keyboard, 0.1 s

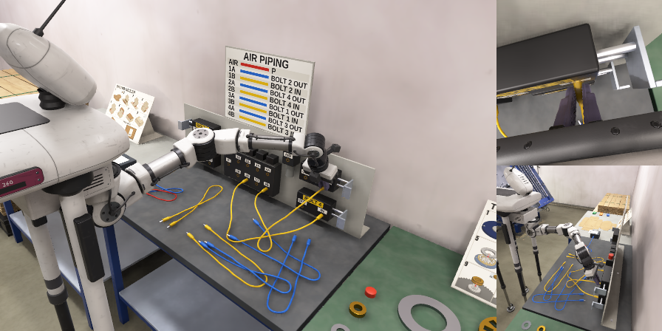R 298 651 1127, 32 87 38, 75 0 -66, 11. Base. Camera 1705, 2 46 89, 100 -4 0

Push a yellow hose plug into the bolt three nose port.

> z12
